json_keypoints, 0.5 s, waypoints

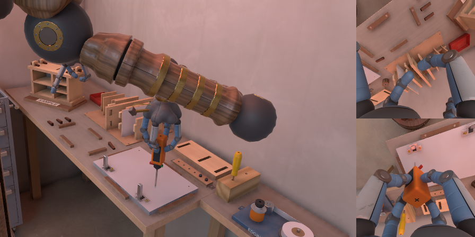R 500 -92 232, 0 0 -100, 88 48 0, 34, tips 0 -26 177, 27 0 178, -1 28 178, -26 0 178. L 500 532 292, 26 18 -95, -27 96 10, 18, tips 0 19 163, 146 0 158, 0 -19 163, -145 0 159. Base. Camera -194 -890 822, 63 66 -41, 75 -66 10
{"right": {"points": [500.4, -91.7, 352.1, 476.1, -104.8, 232.3, 523.6, -78.8, 232.0], "thumb": [0.0, -25.6, 177.0], "index": [27.4, 0.5, 177.8], "middle": [-0.5, 28.2, 178.1], "ring": [-26.4, 0.2, 178.0]}, "left": {"points": [469.4, 510.4, 405.5, 495.0, 550.0, 293.5, 505.4, 513.2, 289.5], "thumb": [0.0, 18.8, 163.1], "index": [145.9, 0.0, 157.5], "middle": [0.4, -19.1, 163.1], "ring": [-144.8, 0.1, 158.8]}, "base": [0.0, 0.0, 0.000]}

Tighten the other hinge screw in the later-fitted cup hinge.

{"right": {"points": [461.5, -62.5, 360.9, 441.3, -64.1, 241.0, 480.7, -61.0, 240.8], "thumb": [0.0, 13.2, 147.3], "index": [-27.7, -0.2, 128.6], "middle": [0.4, -27.9, 128.2], "ring": [28.5, 0.0, 128.0]}, "left": {"points": [468.3, 510.5, 405.9, 493.9, 550.0, 293.9, 504.4, 513.3, 289.9], "thumb": [0.0, 18.9, 163.1], "index": [145.8, 0.0, 157.6], "middle": [0.4, -19.2, 163.1], "ring": [-146.4, 0.1, 157.9]}, "base": [0.0, -0.1, 0.000]}
